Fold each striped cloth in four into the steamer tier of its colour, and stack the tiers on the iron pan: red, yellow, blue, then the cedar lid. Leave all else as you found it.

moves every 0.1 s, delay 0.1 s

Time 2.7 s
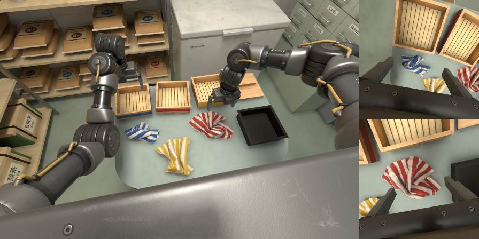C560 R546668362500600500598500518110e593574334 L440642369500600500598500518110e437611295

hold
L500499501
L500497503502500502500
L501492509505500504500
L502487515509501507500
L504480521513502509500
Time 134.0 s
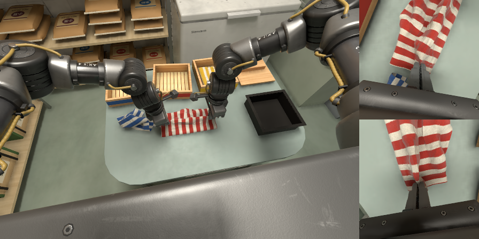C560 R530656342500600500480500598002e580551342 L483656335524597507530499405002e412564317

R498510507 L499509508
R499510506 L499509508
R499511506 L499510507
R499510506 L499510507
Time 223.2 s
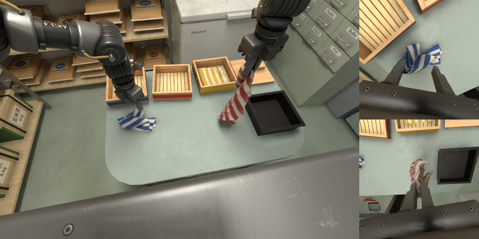C560 R551596347500600500594500535010e605508324 L450641346500600500577500436059e407538317

hold
hold
hold
hold
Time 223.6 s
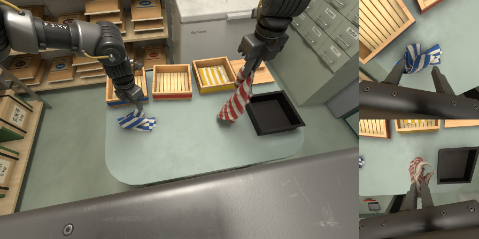C560 R551596347500600500594500535010e605508324 L450641346500600500577500436059e407538317

hold
hold
hold
hold
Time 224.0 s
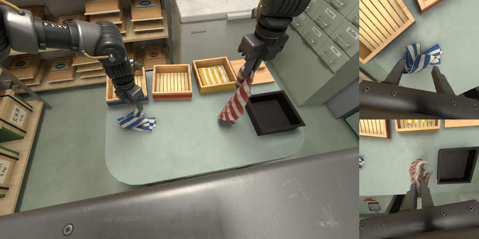C560 R551596347500600500594500535010e605508324 L450641346500600500577500436059e407538317

hold
hold
hold
hold
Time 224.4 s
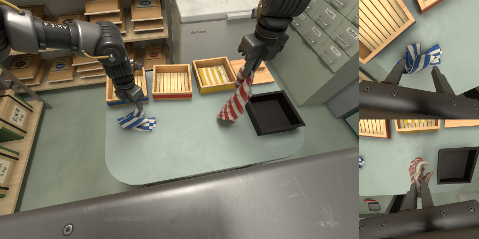C560 R551596347500600500594500535010e605508324 L450641346500600500577500436059e407538317

hold
hold
hold
hold
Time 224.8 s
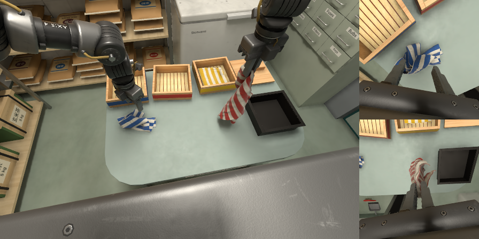C560 R551596347500600500594500535010e605508324 L450641346500600500577500436059e407538317

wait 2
R500500498500496500500
R501501497500491500500 L499500499
R502502496500487500500 L498500498
R503503496500485500500 L498499497500501500500
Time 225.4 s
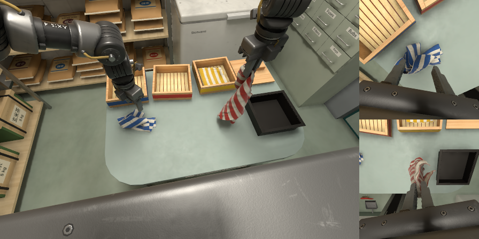C560 R552596346500600500590500543010e606508324 L450641346500600500577500436059e407538317

R503503495500484500500 L498499497
R503503495500482500500 L498499498
R503503494500481500500 L497500498
R503503494500480500500 L497500498
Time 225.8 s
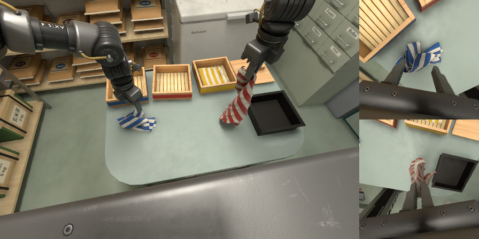C560 R553597345500600500578500563010e607509323 L449641345500600500577500436059e406537317

R503503494500480500500 L497500497
R503504495500479500500 L498499497
R504504495500479500500e501500498 L498499497500501500500
R503505494500480500500e502499498 L497499497
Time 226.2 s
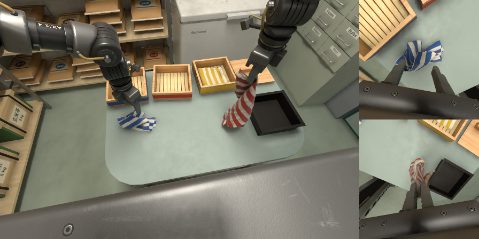C560 R554599343500600500558500582010e609510323 L448640344500600500576500435059e405537316

R503504495500482500500 L496499497
R502505495500483500500 L496499497500500500497
R502505496500484500500 L497499496
R501506496500485500500 L497500496500501500500
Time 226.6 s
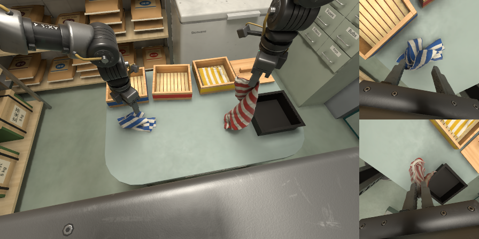C560 R555601341500600500537500593010e610511322 L447640343500600500576500435057e403537316

R499507497500487500500 L497499496
R497509497500488500500 L497499497
R493510497501489500500 L496499496
R489512497501489500500 L496500496
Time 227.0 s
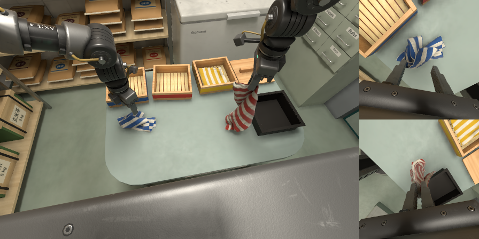C560 R554604340500600500522500598010e609512324 L446640342500600500576500434056e402536315

R485514496500490500500 L496500496500501500500
R483515495500490500500 L496499497
R482516495500491500500 L496499497
R482516495500492500500 L496499496
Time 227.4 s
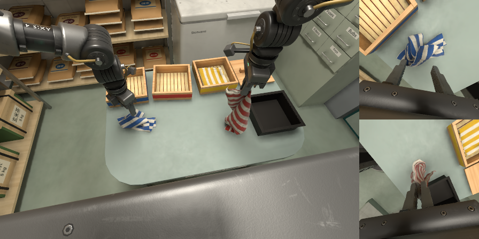C560 R549609338500600500510500600009e605514327 L444640340500600500575500434056e400536315

R482517496500495500500e479506513 L497499496500501500500
R482517496500496500500 L496499496
R483518496 L496499496
R483518495500498500500 L496500496
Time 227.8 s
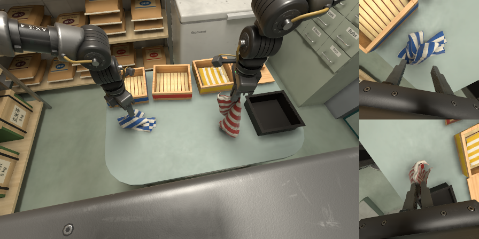C560 R542616336500600500502500600009e595518333 L443639339500600500574500433056e398536314

R483518496 L497499496499501500500
R482519495500499500500 L497499496499501500497
R481520496 L496499496
R480522495500499500500 L496500496
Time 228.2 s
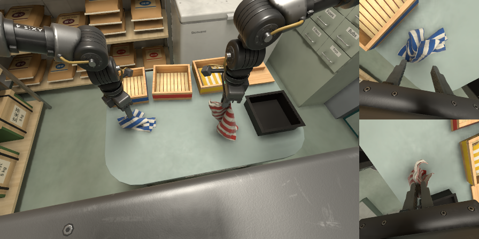C560 R535624335501600500501500600009e587524338 L441639337500600499574500433053e397535313

R480523495 L496500496
R480522495 L496499496500501500500
R480522495 L497499496
R479523495500499501500 L497499496
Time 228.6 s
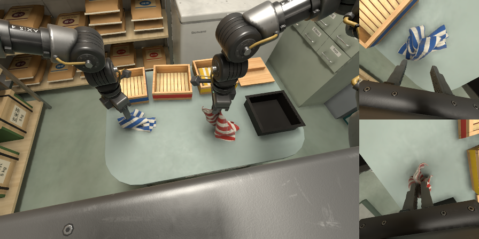C560 R527632333501600500500500600009e578531341 L440639336500600500573500432053e395535312

R479523495e474518506 L497500496
R479522495 L496499496500501500500
R480521496 L497499496
R480521495 L496499496
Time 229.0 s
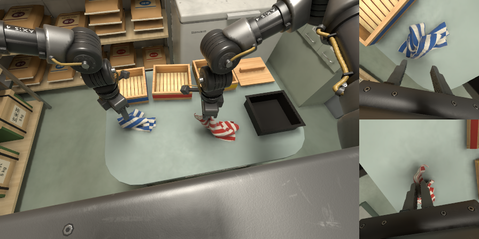C560 R519641331500600500499500600009e569537344 L439638334500600500573500431053e394535312

R481519496 L497500497
R481519496500499500500 L497500497
R481517496 L498499497
R482516497 L497499496500501500500
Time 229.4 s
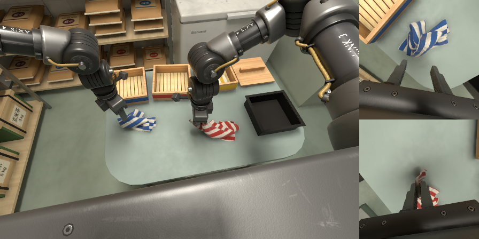C560 R512648330500600500499500600009e560544344 L438638333500600500573500431053e392535311

R482515496 L497499497
R482514496 L497500497500501500497
R482514496 L498500498500500500497
R482514497e479509498 L498499497500500500497
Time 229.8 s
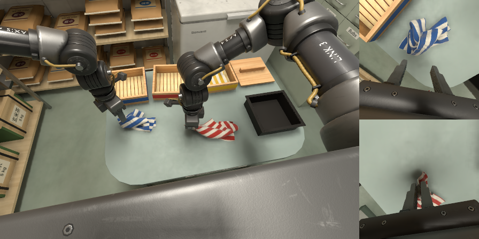C560 R505654328500600500499500600009e553550344 L437638332500600500572500430053e391534311

R482514497e478511497 L498499497500500500497
R482513497e480510497 L498499498
R483512496 L498500498
R483511497 L498499498
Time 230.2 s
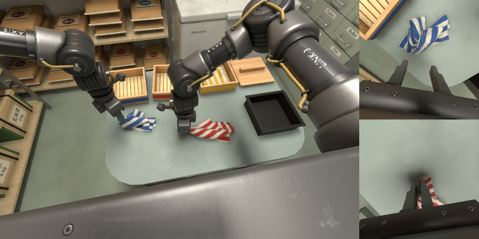C560 R499659327500600500499500600009e545553343 L436638331500600500572500430050e390534310

R486510498
R487509498 L499500499500501500500
R490507497 L499500499
R491505498 L499500499
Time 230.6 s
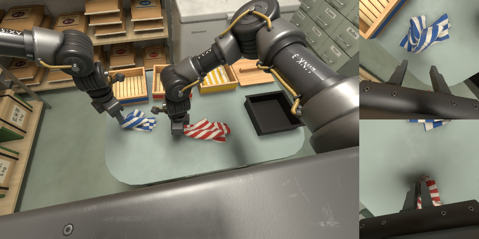C560 R493662326500600500499500600009e540557342 L435638331500600500571500430050e389534310

R495503499
hold
hold
hold
R500499500500500500511
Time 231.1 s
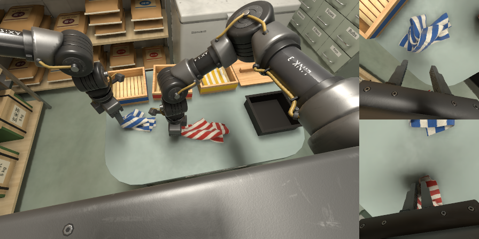C560 R492663326500600500499500600009e539558341 L435638331500600500571500430050e389534310

hold
hold
hold
R500500500500500500515
